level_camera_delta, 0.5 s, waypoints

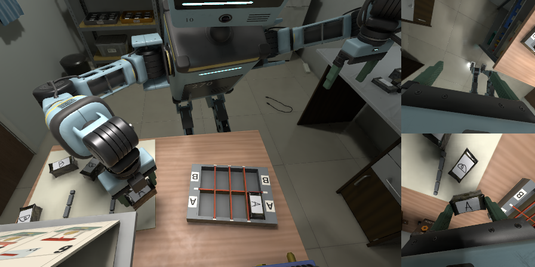R -161 488 224, 0 100 0, 72 0 69, 73. L 431 347 508, 0 100 0, -96 0 -29, 110. Base. Camera 595, 0 76 65, 100 0 0

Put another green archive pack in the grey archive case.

R692498490500436500498 L500500500 B500500500
